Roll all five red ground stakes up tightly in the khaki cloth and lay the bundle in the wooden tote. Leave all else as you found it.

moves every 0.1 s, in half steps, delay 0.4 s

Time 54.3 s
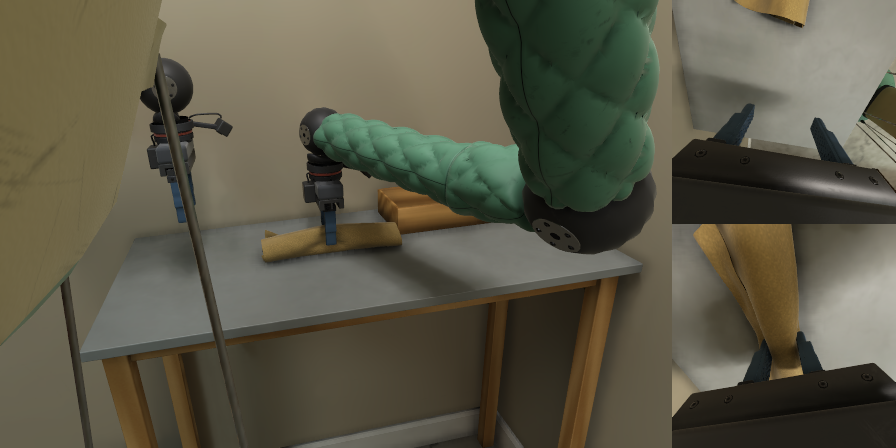C522 R492592461500600500519500402033e561536354 L430567441500600500519500402080e317481392

R499494497500500500497
hold
hold
hold
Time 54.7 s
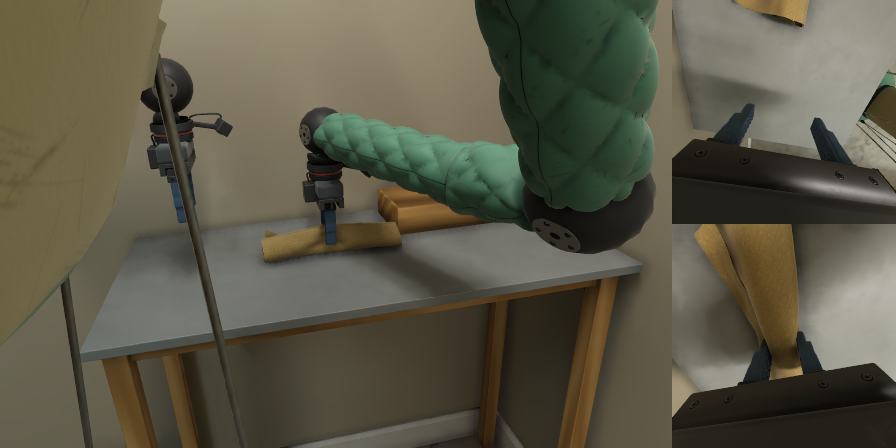C522 R492592461500600500519500402033e561536354 L430567441500600500519500402080e317481392

R498494499
R498490499
R498482496
R499472497503500499497
R504454493503500499497e499496509
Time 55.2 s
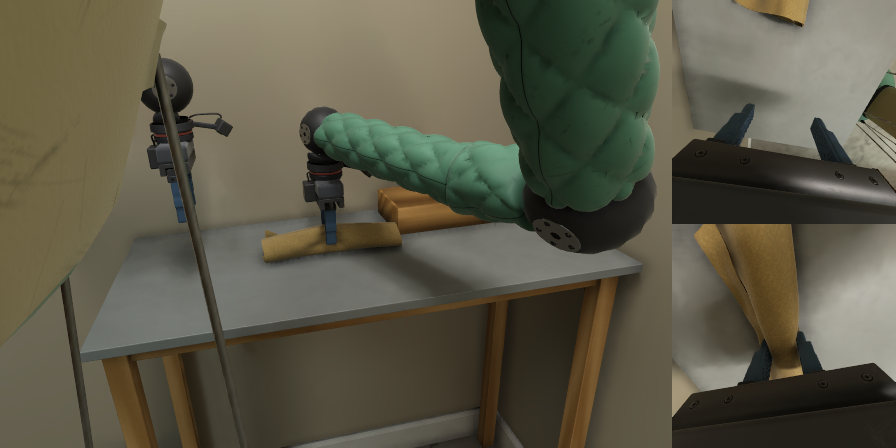C522 R492592461500600500519500402033e561536354 L430567440500600500519500402080e317481392

R515434488500500500500e507492507
R542424491500500500497
R566428498
R589446506502500501500
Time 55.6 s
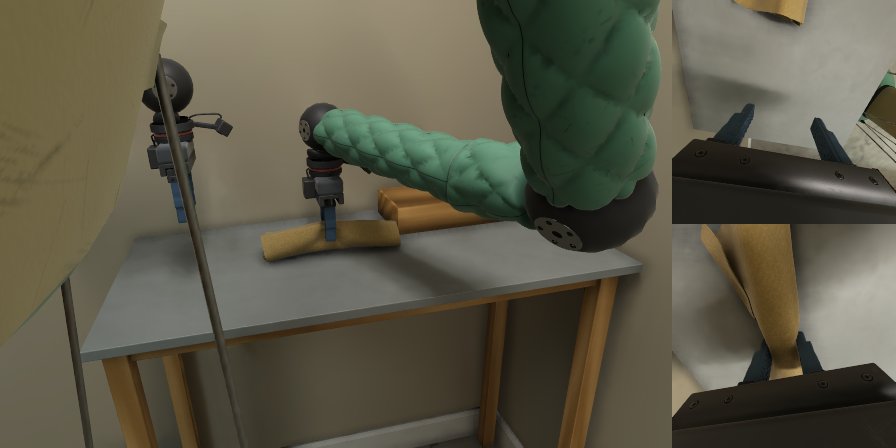C522 R492588460500600501519501402032e563536354 L430567441500600500519500402080e317481392

R599468512503500502500
R607484519504500501500
R605492523507498500500
R605496523507498500500e538476489
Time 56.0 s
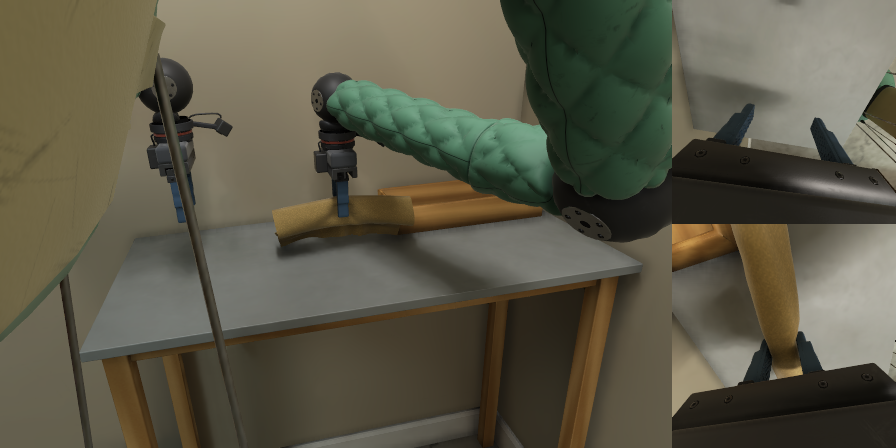C522 R503574459500600501519501402032e573530351 L430567440500600500519500402080e317481392

R601496521506500502500e530480491
R607494522506500502500
R606492521507498500500
R604496520506498499500
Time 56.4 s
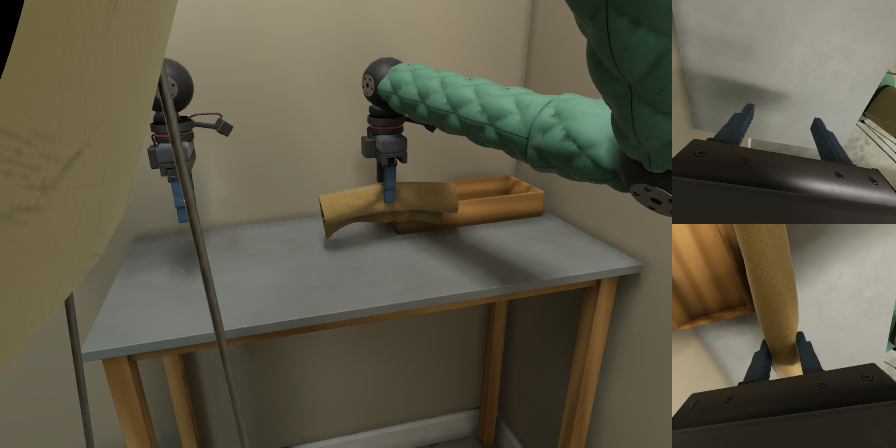C522 R524572463499600505520505402032e583525348 L430567441500600500519500402080e317481392

R598494521504500501500
R586494518506500502500
R571494513
R552494508503500499500
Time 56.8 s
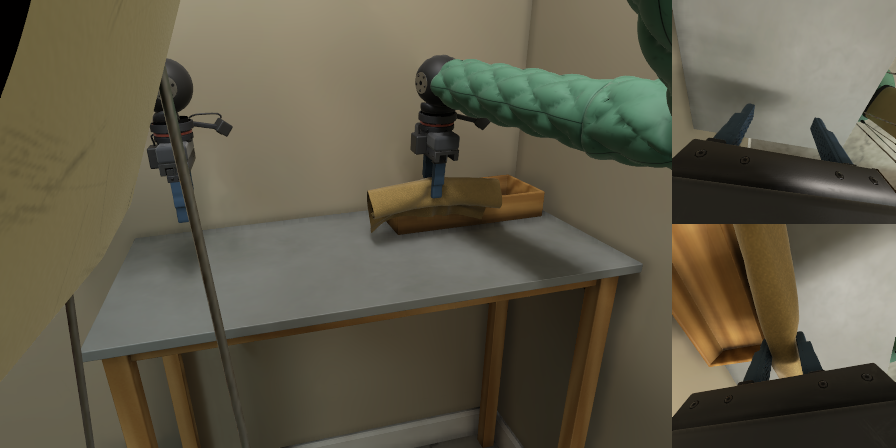C522 R551572469498600510521510403032e594517343 L430567440500600500519500402080e317481392

R536492507503500499500
R515492503503500499500
R503492499
R499494497501500498497
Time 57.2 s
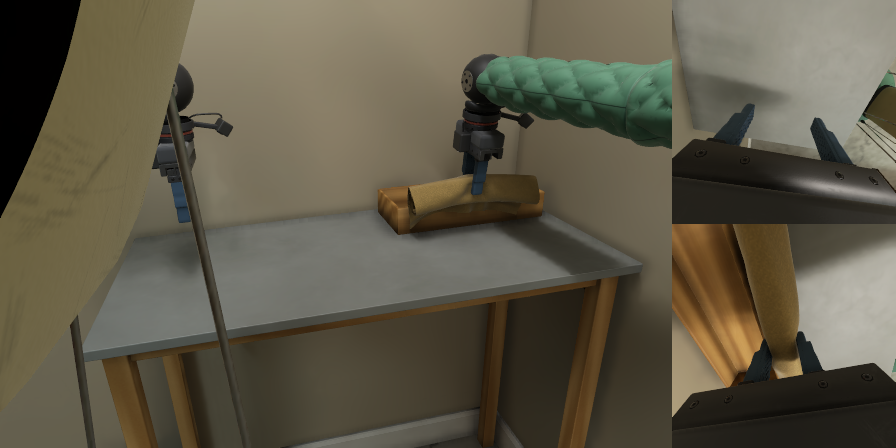C522 R567573472497599512521513403032e599513342 L430567441500600500519500402080e317481392

hold
hold
hold
hold
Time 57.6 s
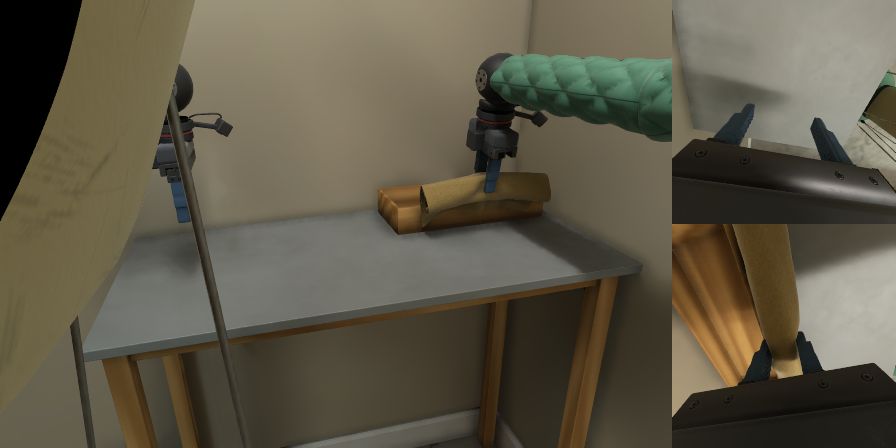C522 R573572474497599514521514403032e600512341 L430567440500600500519500402080e317481392

hold
hold
R497490498
hold
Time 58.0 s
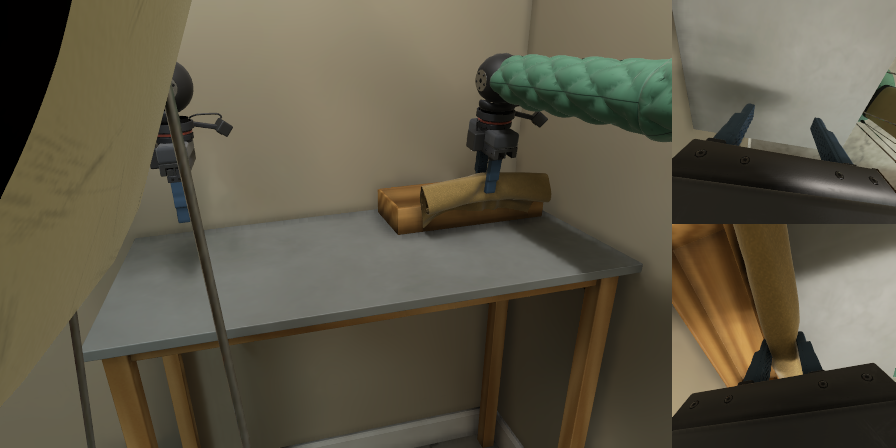C522 R573573474497599514521514403032e600512341 L430567441500600500519500402080e317481392

hold
hold
hold
hold
hold
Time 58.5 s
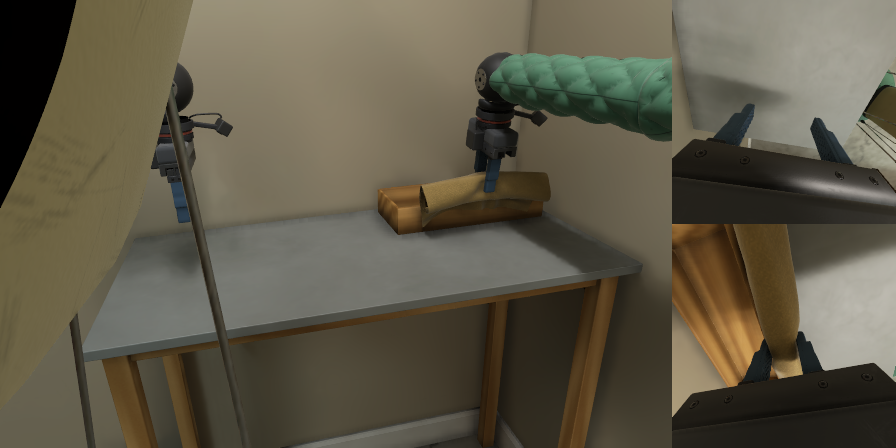C522 R572572474497599514521514403032e600512341 L430567441500600500519500402080e317481392

hold
hold
hold
R495494516504500501500e475514524
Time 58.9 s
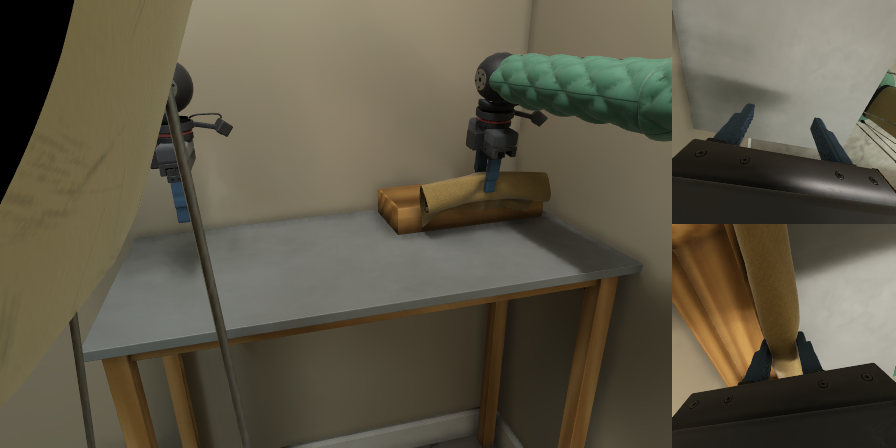C522 R572572474497599514521514403032e600512341 L430567441500600500519500402080e317481392

R491494532506500502500
R486496543508500503500
R489498550511500502500
R487504549512500500497
R487510546511500502500
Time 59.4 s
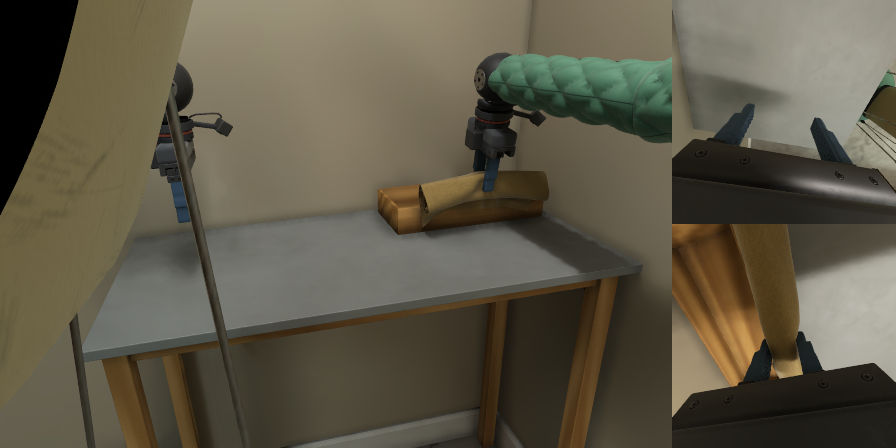C522 R571572478496599516521516404032e597513343 L430567440500600500519500402080e317481392

R488518540509500501500
R490528534507500500500
R491532532507500500500
R491532532506500502500
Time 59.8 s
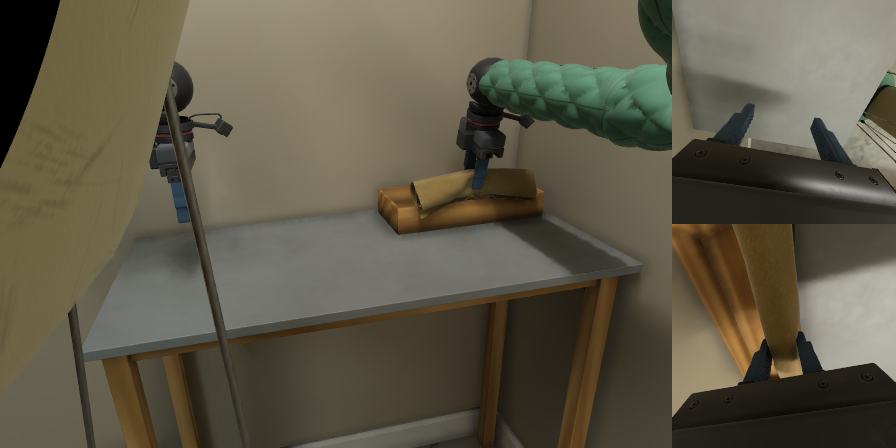C522 R570574488495597522521523405032e593515348 L430568441500600500519500402080e317481392

R490524537509500501500
R487514546515500503500
R487510546524500504500
R488510540527502506500
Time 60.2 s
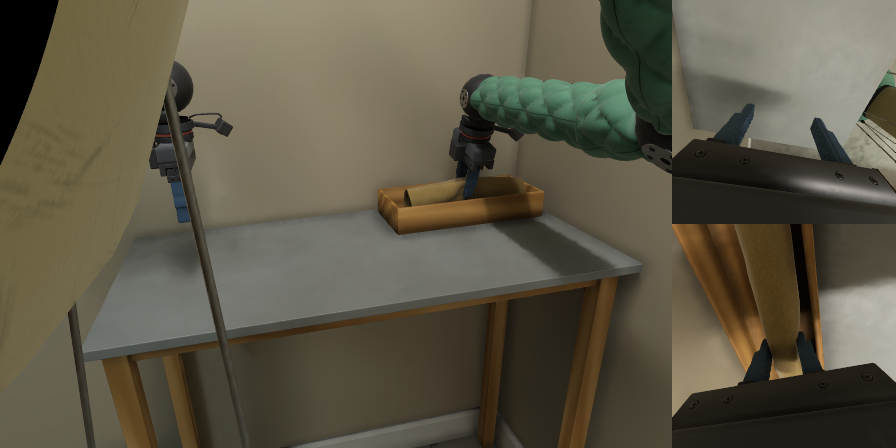C522 R568583497494596527520528406032e585518355 L430567440500600500519500402080e317481392

R495512518526502505500
R499510497521500504500
R499504490512500503500
R499500494504500501500
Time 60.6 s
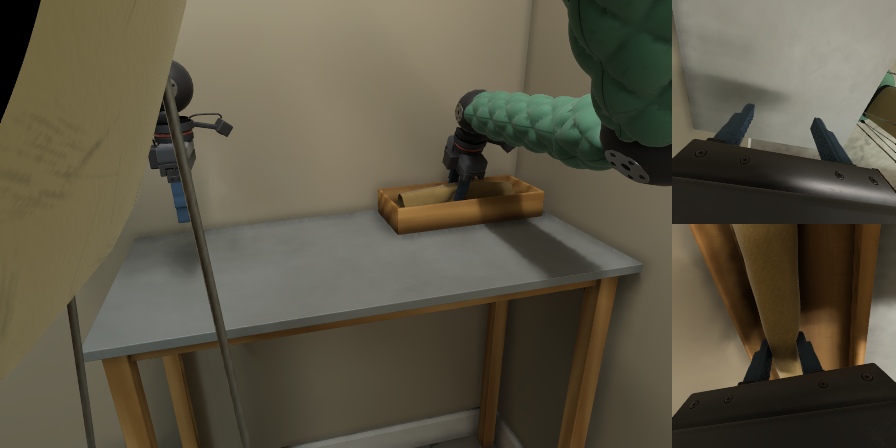C522 R565587506491591539520540411032e581520358 L430568441500600500519500402080e317481392

hold
hold
hold
hold
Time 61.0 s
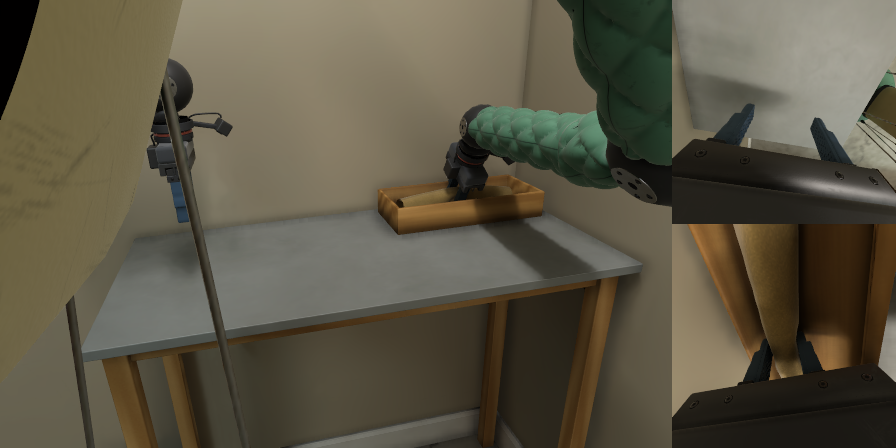C522 R565589507489586551518552416033e580524353 L430567440500600500519500402080e317481392

hold
R498492496
L498496496
hold
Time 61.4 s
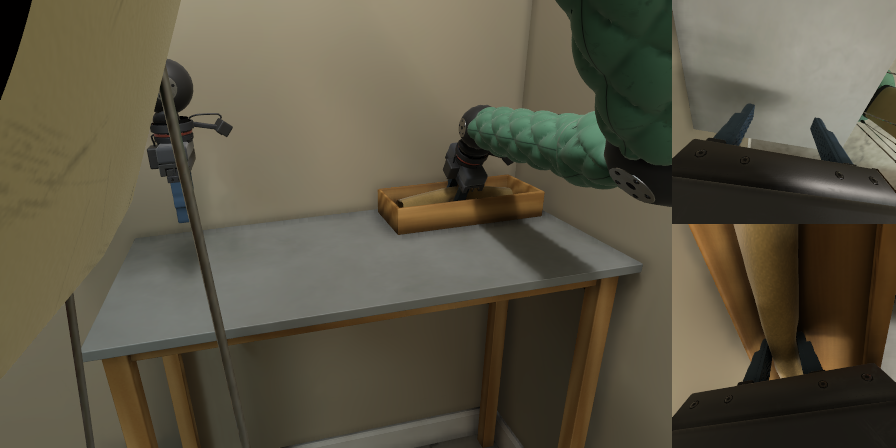C522 R565590507489586551518552416033e580524353 L430568441500600500519500402080e317481392

hold
R498492496 L498496499
hold
hold
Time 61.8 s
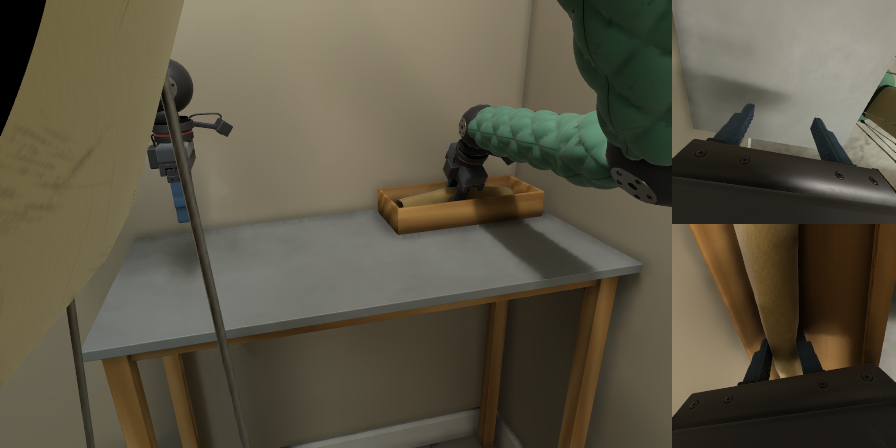C522 R565589507489586551518552416033e580524353 L430567440500600500519500402080e317481392

hold
R498496499500500500515
hold
hold
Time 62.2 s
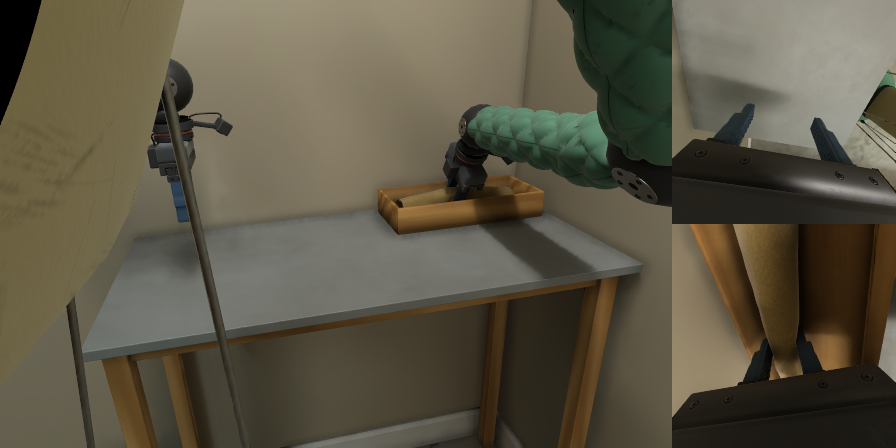C522 R565589507489586551518552416033e580524353 L430567441500600500519500402080e317481392

hold
hold
R500492493
R502484489
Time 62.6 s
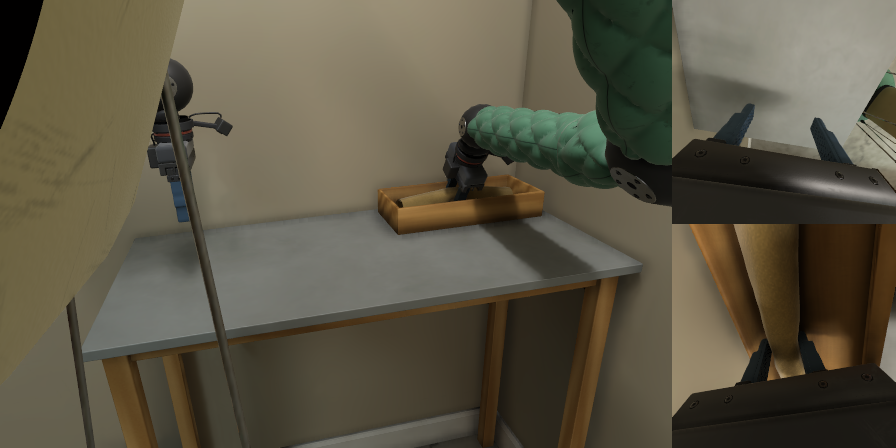C522 R565589507489586550518551416048e580524353 L430567440500600500519500402080e317481392

R505468482
R506452473
R506436461494500498500
R507424452485500497540
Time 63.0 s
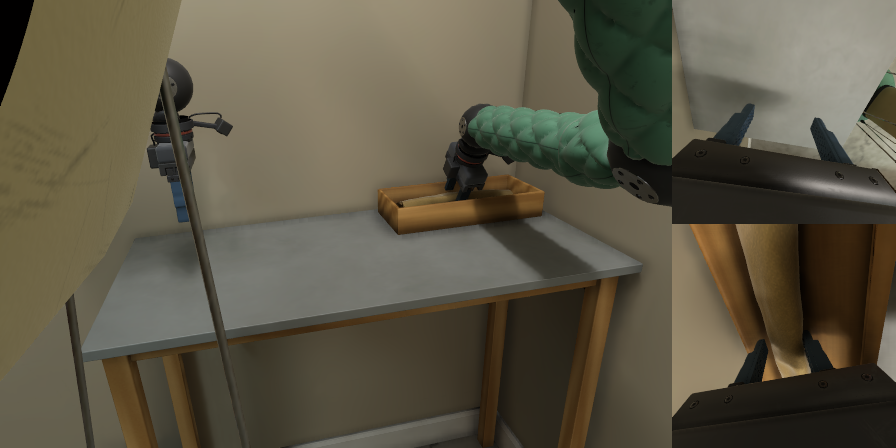C522 R565588506489586550518552416048e581524352 L430567441500600500519500402080e317481392

R511418450474500495540
R512418448467500493536
R509426453467500493500
R507434459471500493500
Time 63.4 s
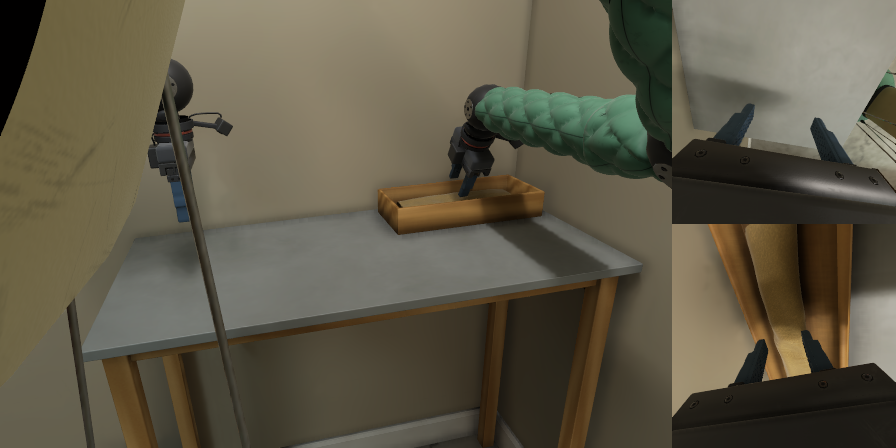C522 R567578500490587548518549415048e587521348 L430567440500600500519500402080e317481392

R505446467477498495500
R504460476483500496500
R501476484489500498500
R500488493
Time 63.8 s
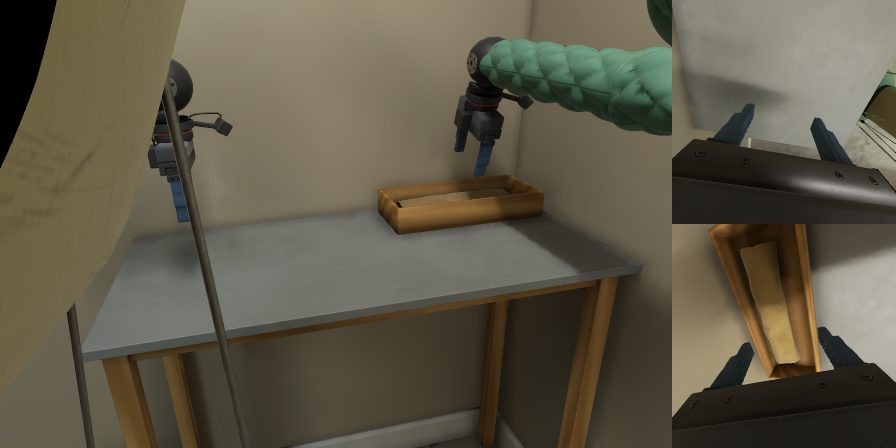C522 R569560489495597525520526405090e597510350 L430567441500600500519500402080e317481392

hold
hold
hold
hold
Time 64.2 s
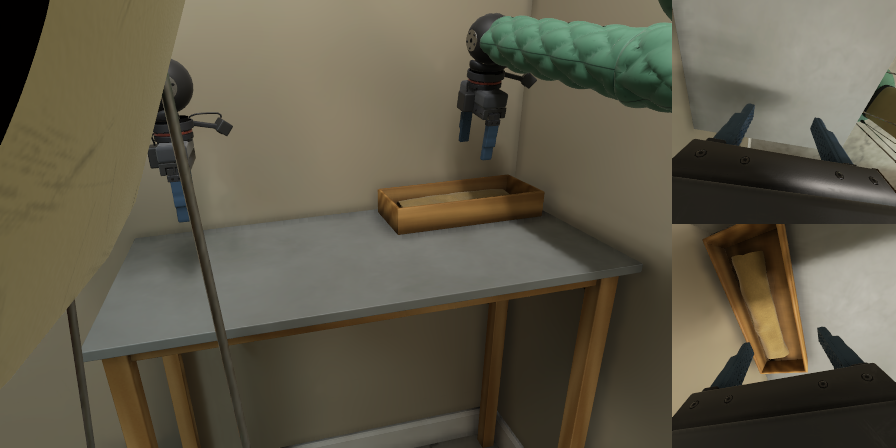C522 R570555486497598517521518404090e598508352 L430567440500600500519500402080e317481392

hold
R499498497
hold
hold
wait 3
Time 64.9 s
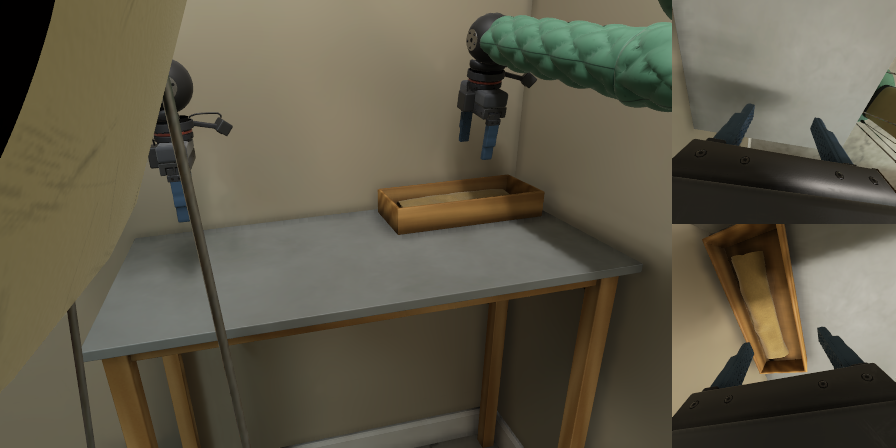C522 R570555486497598517521517404090e598507352 L430567441500600500519500402080e317481392

hold
hold
hold
hold
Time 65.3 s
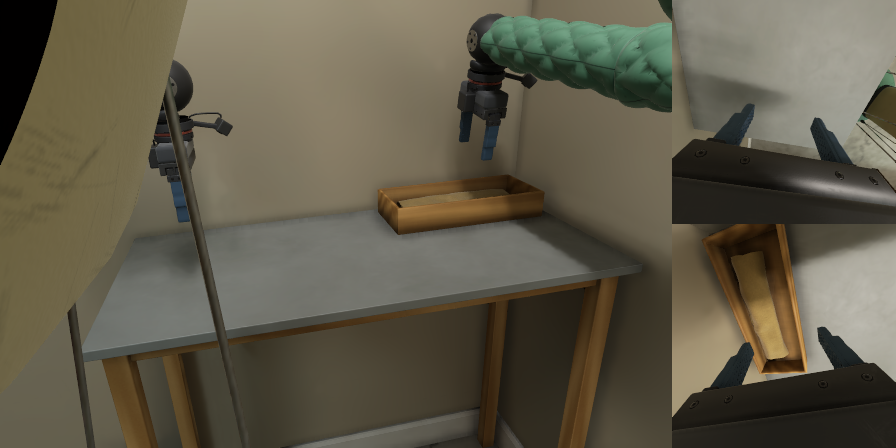C522 R570556486497598517521517404090e598507352 L430567440500600500519500402080e317481392

hold
hold
hold
hold
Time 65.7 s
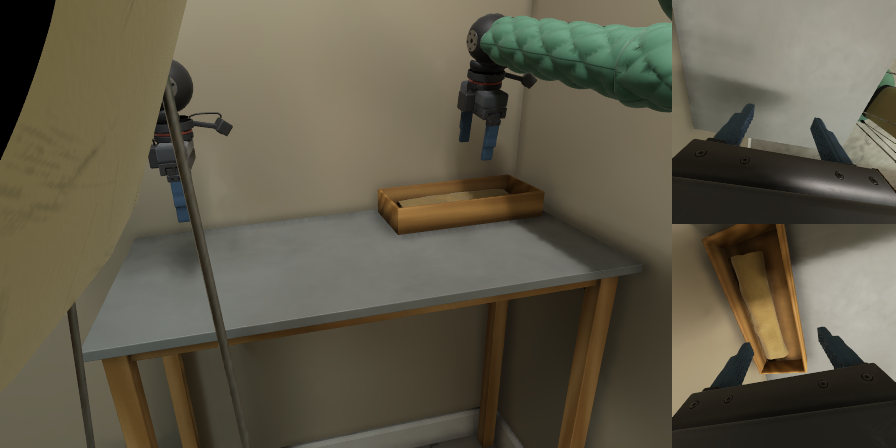C522 R570555486497598517521517404090e598507352 L430567441500600500519500402080e317481392

done
